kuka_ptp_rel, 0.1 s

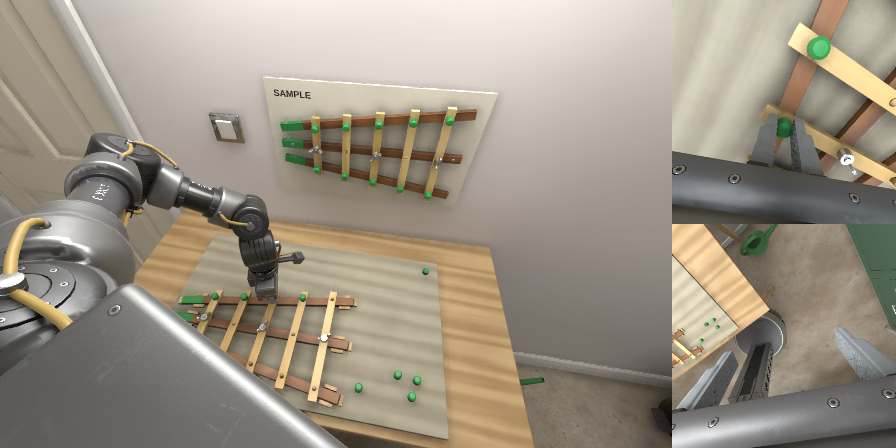R joints -29 140 46 109 -77 41 146, 453 -358 540, 0 0 -100, 0 -100 0, 110. L joints 67 59 -111 104 -52 -21 -100, 379 416 52, 1 0 -100, -76 -65 -1, 16. Torso joints 925. Base. Head 33 47. Camera 117 43 781, 58 37 -73, 54 -84 0

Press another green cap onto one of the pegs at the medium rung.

R: PTP_REL {A1 0.04, A2 -0.03, A3 0.01, A4 0.06, A5 -0.01, A6 0.00, A7 0.03}
L: PTP_REL {A1 0.01, A2 0.03, A3 -0.01, A4 0.05, A5 0.01, A6 -0.03, A7 0.01}
L: GRIP(0.0)
